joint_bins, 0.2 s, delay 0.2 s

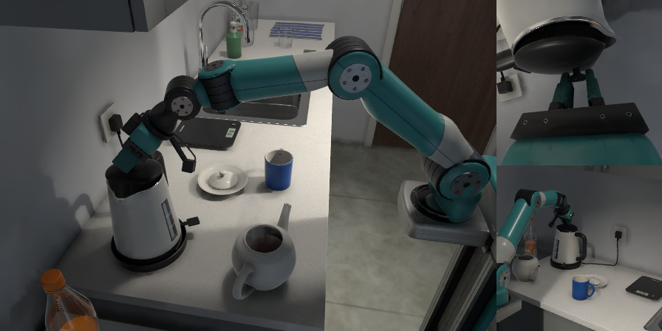R joints -12 42 64 -4 29 11, 915 56 258, 68 20 -71, -13 98 15, 23. Torso joints 721. Camera 540 650 720, 16 -79 -59, -98 -19 -1

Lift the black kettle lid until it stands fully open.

142 129 128 96 118 153 54 128
